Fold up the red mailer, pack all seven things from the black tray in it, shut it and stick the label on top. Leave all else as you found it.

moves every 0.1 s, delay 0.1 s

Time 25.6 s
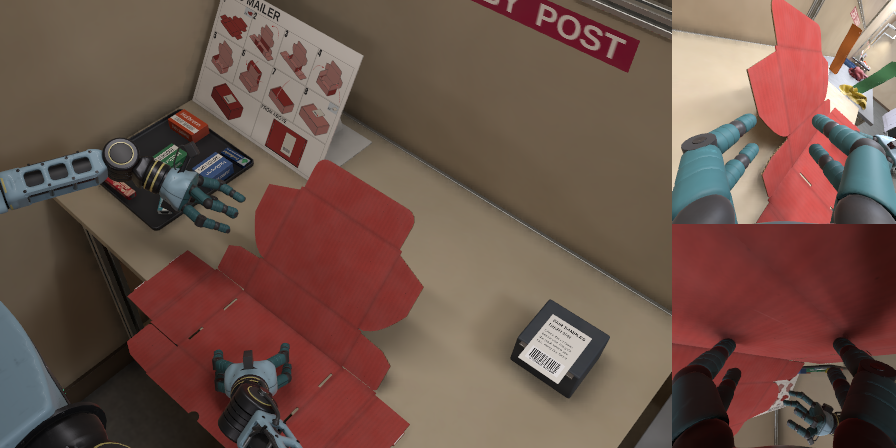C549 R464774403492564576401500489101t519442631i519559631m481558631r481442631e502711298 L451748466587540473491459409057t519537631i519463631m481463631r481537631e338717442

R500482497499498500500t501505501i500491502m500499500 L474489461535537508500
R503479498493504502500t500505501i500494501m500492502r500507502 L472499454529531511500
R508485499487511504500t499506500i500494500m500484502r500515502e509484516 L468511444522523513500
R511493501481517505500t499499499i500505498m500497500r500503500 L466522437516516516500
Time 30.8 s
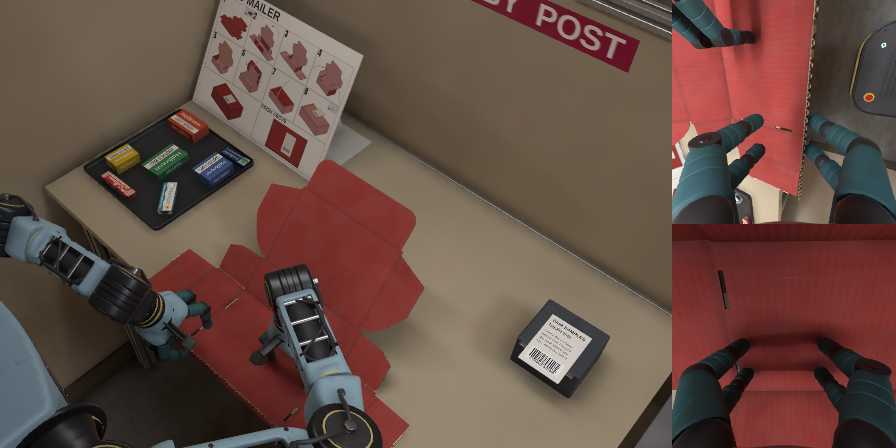C549 R483777404500600500426500568070t518457632i519543631m481543631r481457632e501706332 L436763410528591530439541433044t518532631i519471631m481471631r481532631e361724439

L484509496t500501500i500496500m500496500r500502500
L492505499500500500500
L498501500
Lr500501500
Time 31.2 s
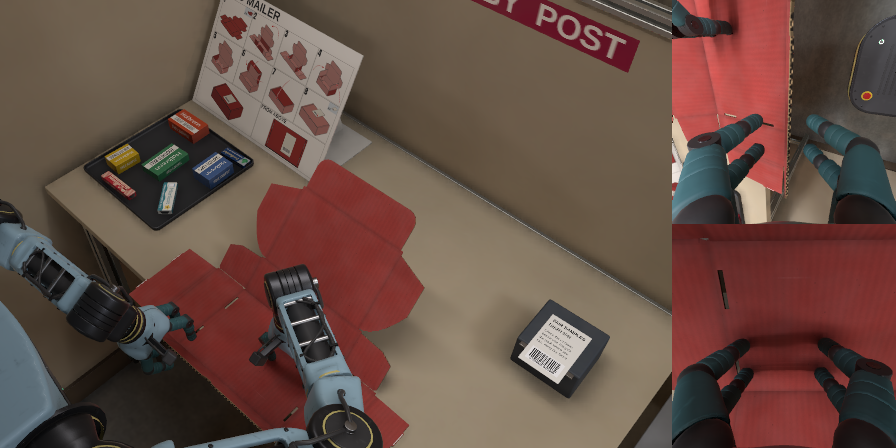C549 R483777404500600500426500568070t518457631i519543631m481543631r481457631e501706332 L430766408529591531439542433045t518531631i519470631m481470631r481531631e355725438

hold
hold
hold
L500500501
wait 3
L492506512486502501500e474484512
Rm500504500 L483511523471505503500t500499500i500501500m500501500r500498500
